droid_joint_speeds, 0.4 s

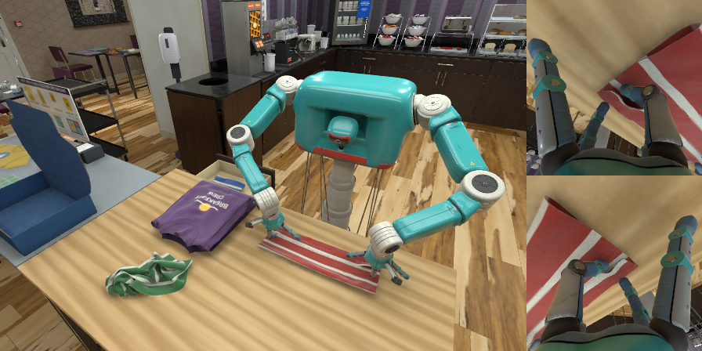R joints 64 25 -78 68 -92 85 53, 425 -119 821, -34 0 -94, -94 -2 34, 27, tips 0 -20 123, 92 0 112, 0 20 123, -94 0 111. L joints 55 44 -72 81 -94 86 47, 410 246 822, -35 -2 -94, 94 2 -35, 26, tips 0 20 123, 94 0 111, 0 -20 123, -90 0 114. Torso joints 509. Base. Camera 1112 249 1590, -71 -44 -55, -51 86 -2

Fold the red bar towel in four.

[-0.01, 0.02, 0.00, 0.05, 0.01, 0.01, 0.03, 0.79, 0.000, 0.000, 0.000, 0.000, 0.000, 0.000, 0.000, 0.000, 0.000, 0.000, 0.000, 0.000, -0.01, 0.02, 0.00, 0.06, -0.01, -0.01, 0.03, 0.79, 0.000, 0.000, 0.000, 0.000, 0.000, 0.000, 0.000, 0.000, 0.000, 0.000, 0.000, 0.000, 0.000, 0.000, 0.000, 0.000]
